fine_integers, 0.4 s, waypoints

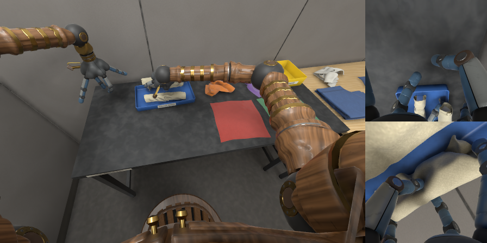R 867 -15 71, 74 2 -67, 65 20 73, 27, tips 0 -19 179, 116 -1 176, -1 27 180, -118 0 176. L 805 311 105, 0 0 -100, 72 69 0, 36, tips 0 28 179, 146 0 158, 0 -28 179, -144 0 159. Base. Head -10 54. Camera 111 -11 653, 57 -10 -81, -17 -99 0
86695,-1480,7094,15149,18825,7010,2657,0,-1910,17936,11575,-150,17647,-140,2707,18043,-11772,-35,17603,80472,31138,10483,12371,28869,25,3593,0,2770,17856,14555,-11,15790,-20,-2783,17862,-14425,6,15921,0,0,0,-1725,9423

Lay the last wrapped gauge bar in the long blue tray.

85676,-1506,6494,15906,19765,6142,1274,0,922,16098,11612,-24,17722,30,-1491,15283,-11586,16,17683,80425,31162,10567,12406,28822,59,3592,0,2719,17887,14619,-12,15798,-45,-2826,17869,-14597,6,15756,0,14,0,-1721,9423
